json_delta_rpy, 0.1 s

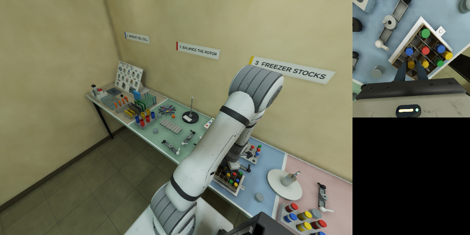R -4 -387 842, 0 0 -100, -72 69 0, 27. Base. Camera -23 86 1580, 48 -57 -67, -76 -64 0

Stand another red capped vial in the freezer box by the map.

{"arm": {"position": {"x": -0.1, "y": -0.1, "z": 6.7}}}
